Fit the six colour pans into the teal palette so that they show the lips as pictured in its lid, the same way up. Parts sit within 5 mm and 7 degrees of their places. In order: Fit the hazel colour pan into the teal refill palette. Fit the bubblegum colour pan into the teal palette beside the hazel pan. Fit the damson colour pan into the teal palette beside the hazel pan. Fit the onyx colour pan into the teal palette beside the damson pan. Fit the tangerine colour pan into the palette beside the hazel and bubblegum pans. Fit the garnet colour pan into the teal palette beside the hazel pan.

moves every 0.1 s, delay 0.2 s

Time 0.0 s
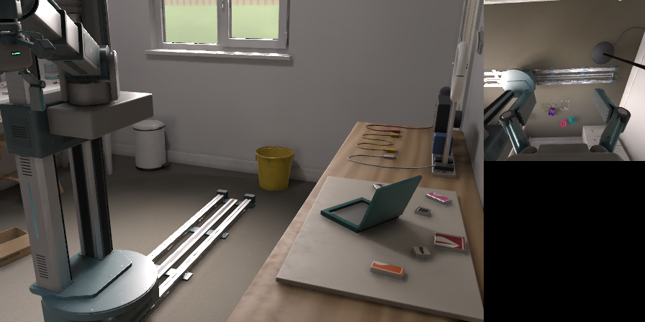C519 R403546443500600500464500407096e399496467

hold
R509501500
R523502501
R545504502
R565506502500501500500
R578508503
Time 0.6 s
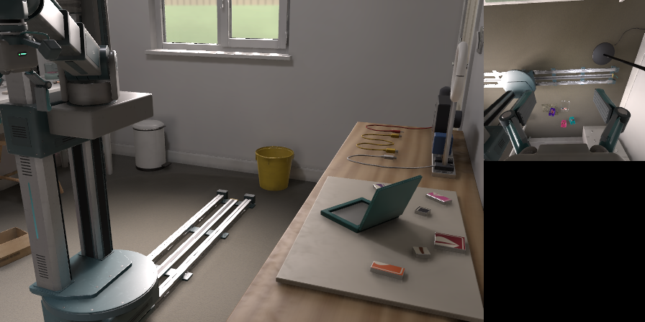C519 R412547444500600500464500407096e405496467

R584509503
R586508504500501500500
R586508504
R586508503500501500500
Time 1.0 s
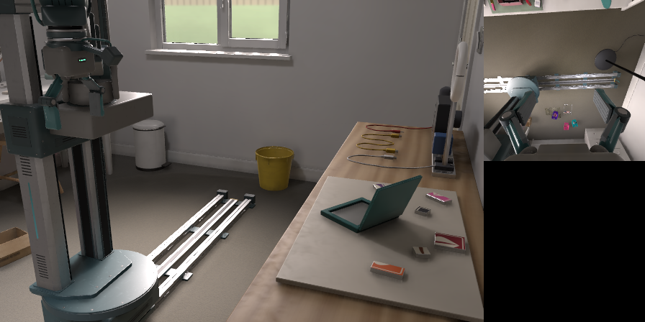C519 R437549445499600500463500407096e429499468

R586508503500501500500
R586508503
R586508504
R585508504500501499500
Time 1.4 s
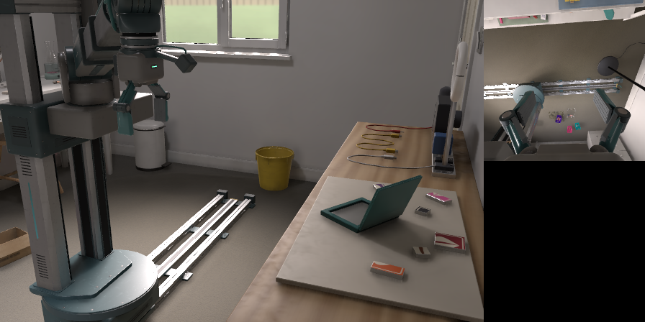C519 R467552447499600500462500408096e456501468

R585508504
R585509503500501500500
R586509503500501500500
R586508503
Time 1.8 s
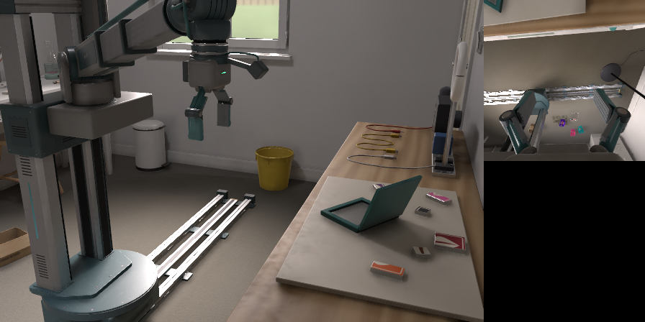C519 R496555449499600500461500408096e483503469

R586508504500501500500
R585508504
R586508503500501499500
R585508503500501499500
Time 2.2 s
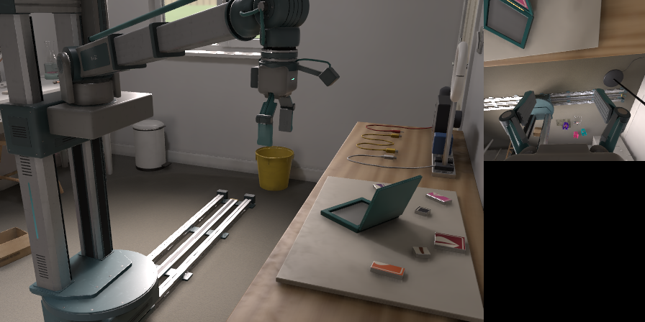C519 R526558450498600500460499409096e510505469

R585508503
R575507504501501500500
R560506503
R538504502
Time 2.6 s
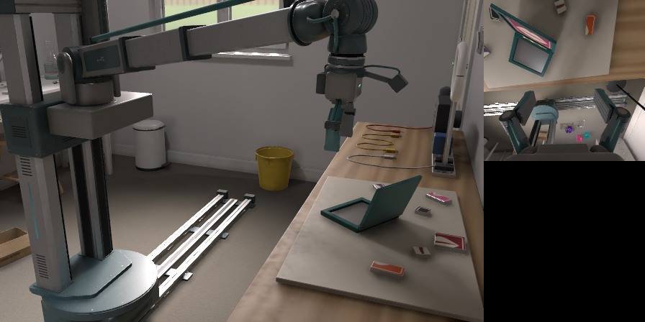C519 R555560452498600500459500409096e537507469

hold
R506500500
hold
hold
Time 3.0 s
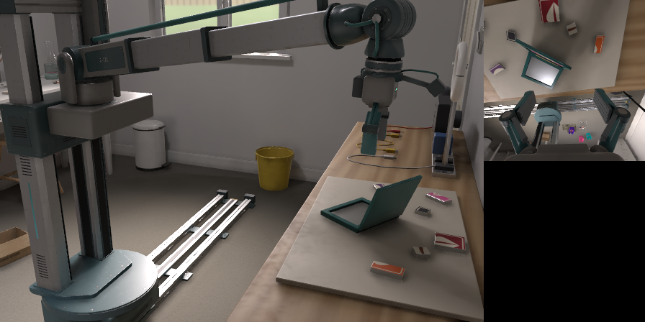C519 R564561452498600501458500409096e547508469

hold
B500499500
B500493500
B500482500
B500470500
B500458500
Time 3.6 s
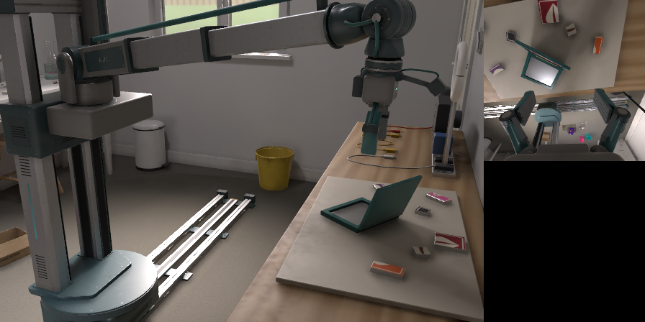C519 R563561448498600501458500409096e546508466

B500449500
B500442500
B500437500
B500434501
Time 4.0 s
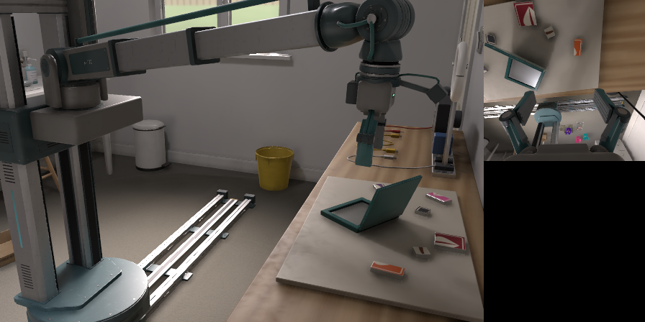C519 R556561430499600501458500409096e538508446

B500434501
B500436500
B500440500
B500447500
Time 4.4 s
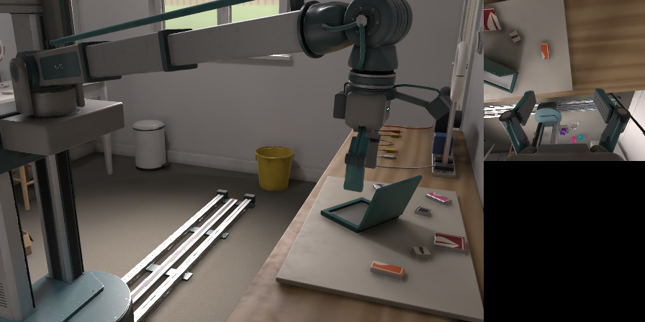C519 R546561404499600501458500409096e528508420

B500455500
B500465500
B500477500
B500489500
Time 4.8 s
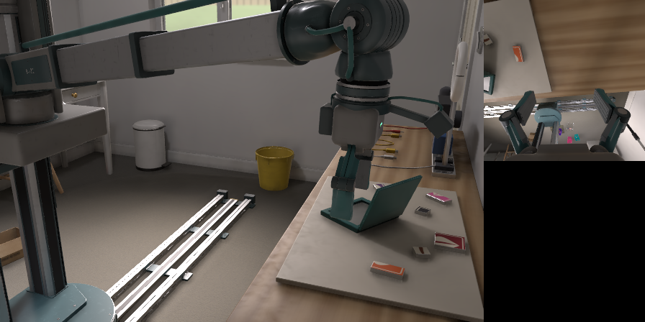C519 R538561384499600501458501409096e521508401

hold
hold
hold
hold
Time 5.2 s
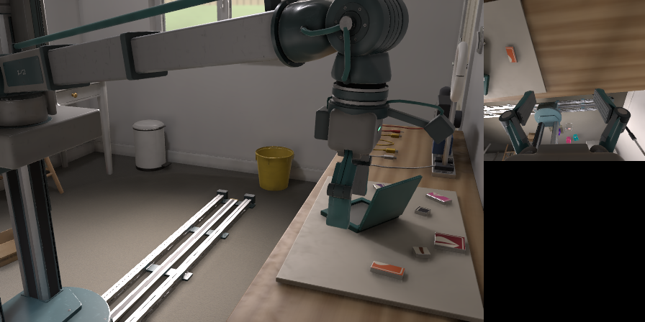C519 R538561383499600501458500409096e520508399

R506505506500512500460
R513510513500526501460
R523518524501544501460
R530524532501556501460
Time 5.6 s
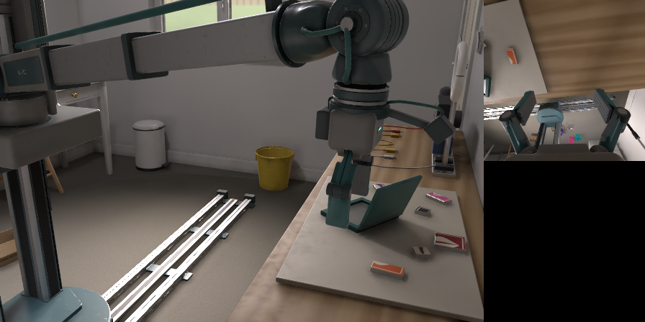C519 R540563386498600501443500418090e521509400

R537529539502564501460
R541533543502567501466
R544535546502567501500
R545535547502567500500
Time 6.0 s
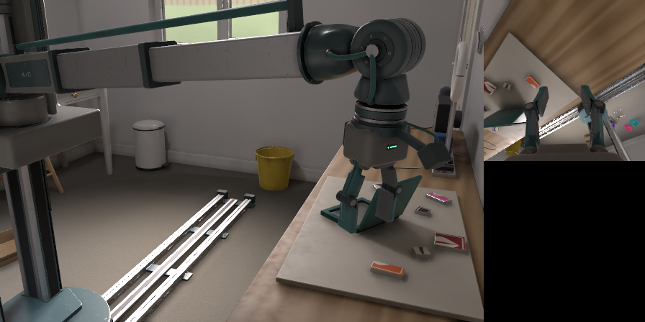C519 R552573399499600504402500478037e532518410

R546536548502567499500
R546536548502568499500
R546535547502568498500
R544535546502568498500
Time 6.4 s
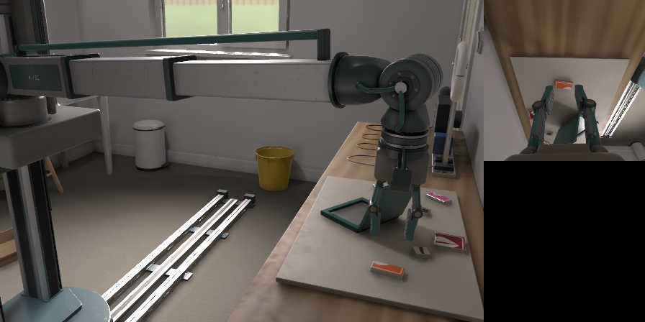C519 R566584413503600505411500546037e543529424

R541532542501568498500
R537529538501565498500
R529523530501555498500
R520516521500542498500
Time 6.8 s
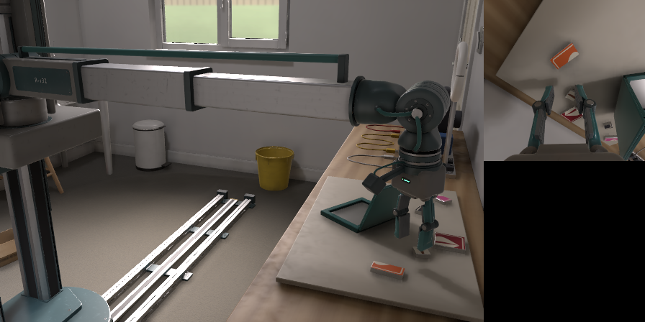C519 R582597430509600502479500598037e554539439

R511508511500525498500
R504504505500512499500
R501501501
hold
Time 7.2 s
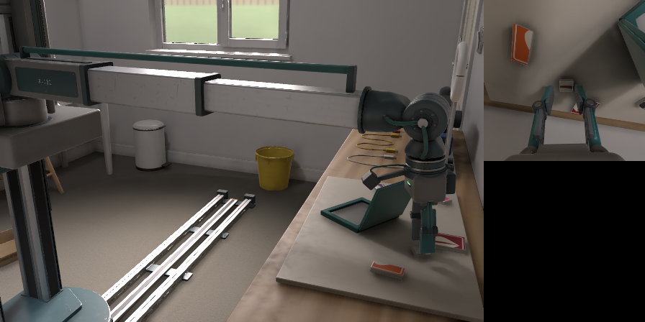C519 R585600434510599499508500600037e557543446

hold
R500504501
R499508502
R499511502
R499510501
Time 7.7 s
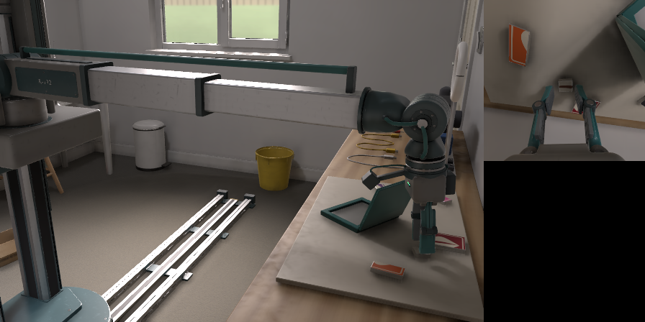C519 R585600434511599499509500600037e557544447

R500507501
R500504500500500500485
hold
hold
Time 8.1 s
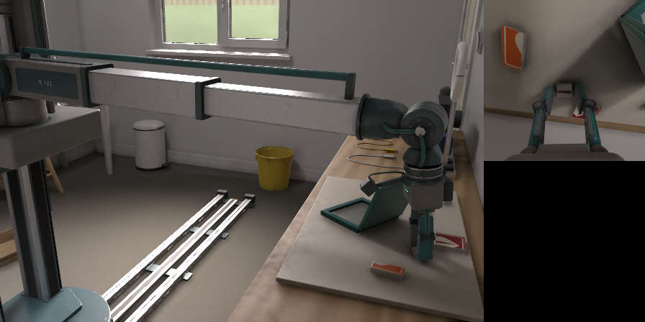C519 R585604435510599499509500600037e557547447

R500500500
hold
R500500500500500500494
hold
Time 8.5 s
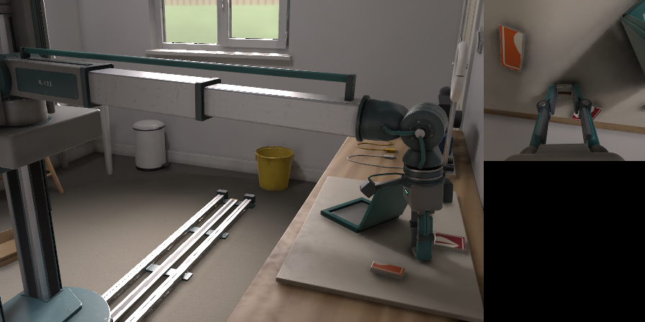C519 R585604435510599499509500600026e557547447

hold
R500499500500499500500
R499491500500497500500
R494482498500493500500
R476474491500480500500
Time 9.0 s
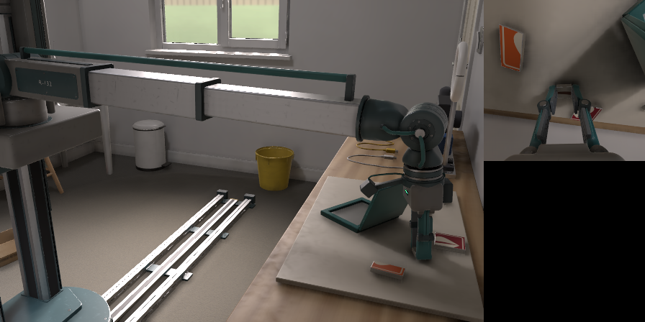C519 R585604435510599499508500600025e557546447

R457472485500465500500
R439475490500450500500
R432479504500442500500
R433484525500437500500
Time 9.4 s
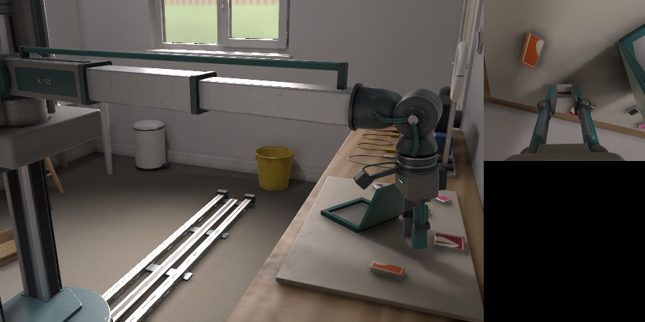C519 R576595431510599502481500598026e546538442

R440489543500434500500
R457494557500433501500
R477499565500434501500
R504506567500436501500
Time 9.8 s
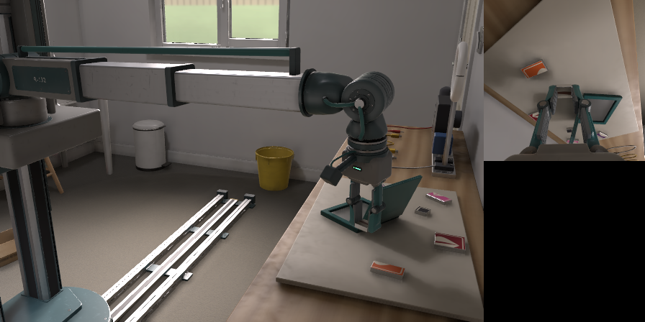C519 R554590440507599508420501560025e527534450

R525512564500438501500
R542517558500443500500
R549520550501449500500
R544520538501460500500
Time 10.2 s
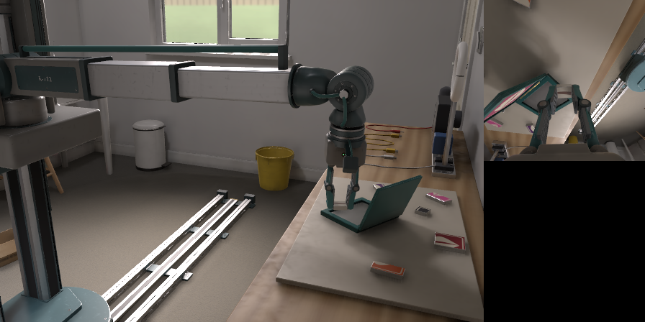C519 R555592463499600510401500488025e535537470

R534517526501472500500
R519510514500484500500
hold
hold
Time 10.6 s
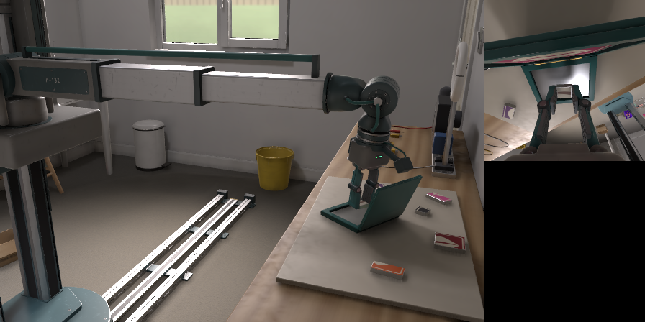C519 R569599475494599509416500446025e549542479

R500500500
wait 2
R500502500
R500505500
R500508500
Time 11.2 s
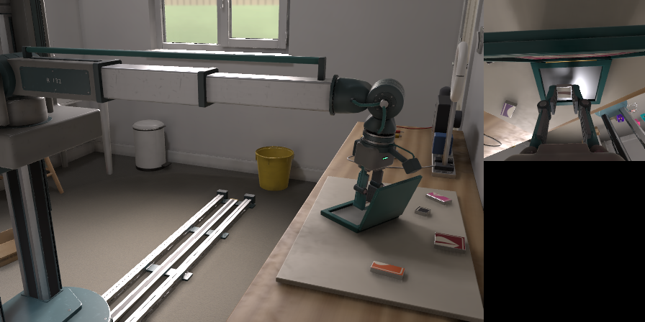C519 R570599476494599509418500443025e550543480

R500509500
R499507500
R500504500500500500510
R500501500500500500507
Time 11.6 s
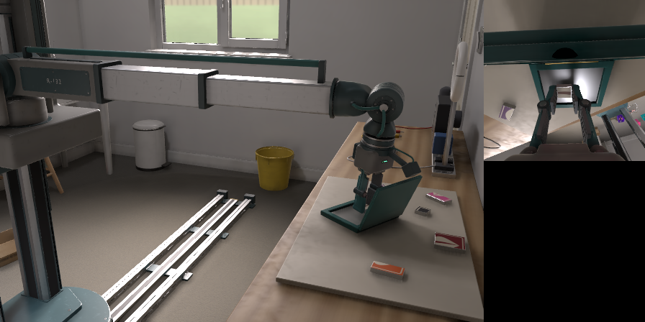C519 R570602476494599509418500443025e550545480

hold
hold
R500499501
R501492501499498499500
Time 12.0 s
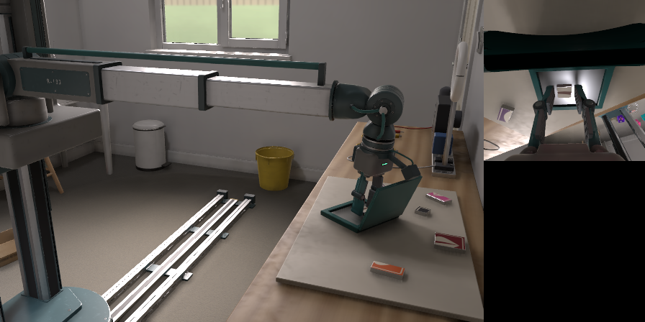C519 R570602476494599509418500443033e550545480

R505483504498494498500
R519478511495481495500
R535478521492468492532
R552484528490455487500
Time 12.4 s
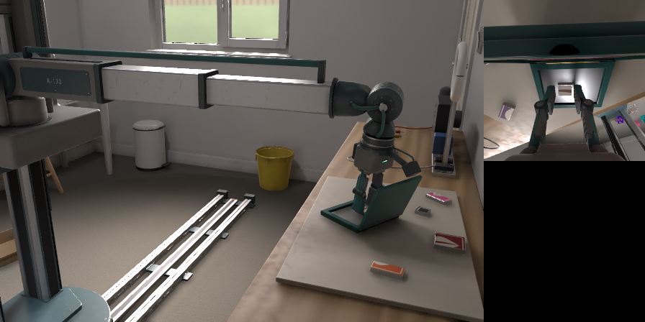C519 R571599477495600507421500439032e551541482

R563490531489447484500
R570497531491443480500
R574502529494442479500
R572507526498443479500
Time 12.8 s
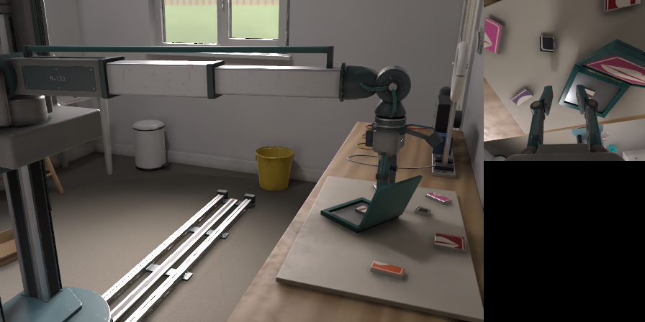C519 R588594486510599497462501407054e560538496

R567510521501448480500
R554514516503458484500
R539516511504470488500
R522512506503483493500
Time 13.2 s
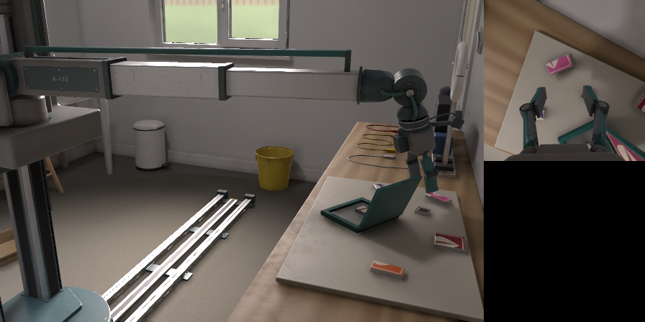C519 R614596496533594511532500405064e571543496

hold
R502501500
R499500500500499500500
hold
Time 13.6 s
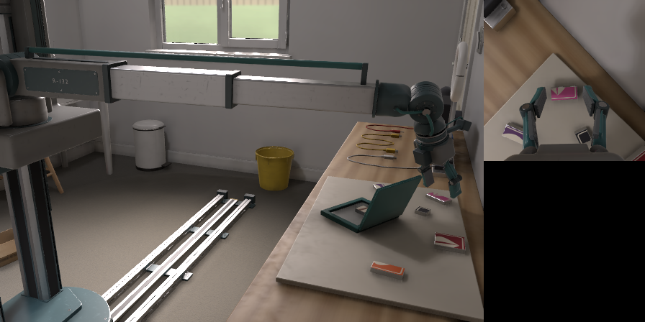C519 R620599498536591519546500411064e575547494

hold
R500500500
R499502500
R498506499500499500500
R497509499
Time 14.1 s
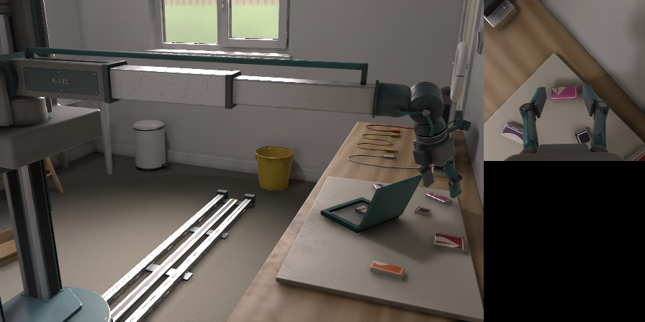C519 R620600498536591519547500412064e575547494

R498511499
R499509500
R500507500
R500504500500500500484
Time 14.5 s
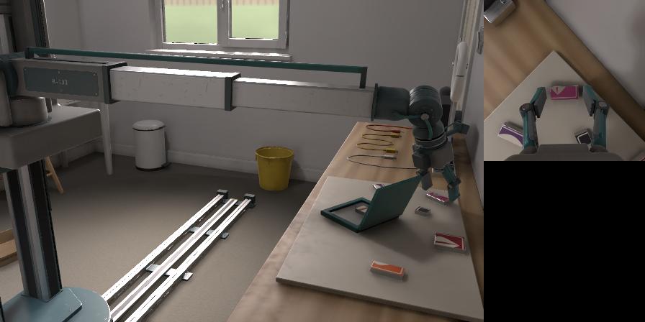C519 R619602498536591519547500412064e574550493

hold
hold
hold
hold
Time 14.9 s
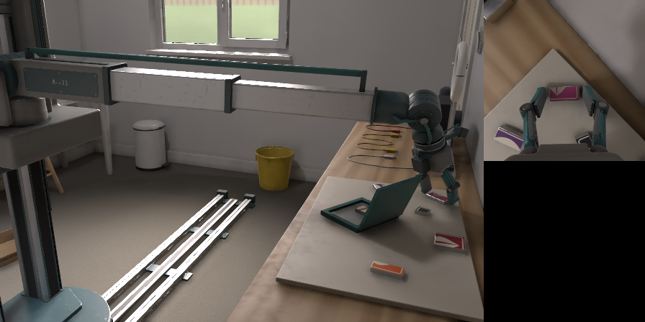C519 R619604498536591519547500412057e574551493

hold
R499497500500501500494
R498491500500503500500
R493485498500516500500
